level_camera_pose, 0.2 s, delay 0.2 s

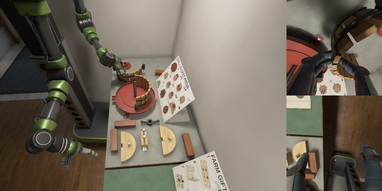R -300 767 223, 7 100 -4, -98 6 -21, 126, tips 0 -75 146, 12 74 147, -12 74 147. L -142 832 899, 39 92 2, 19 -10 98, 9, tips 0 14 146, 12 -12 147, -12 -12 147. Base. Camera 950, 1 78 63, 100 -1 0
R425692306507600496402506479126t500500500i500500500m500500500 L464708475539592502519490598009t500500500i500500500m500500500 B500500500

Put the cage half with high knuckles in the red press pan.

L465706475539592502519490598000t500470480i500526486m500529485
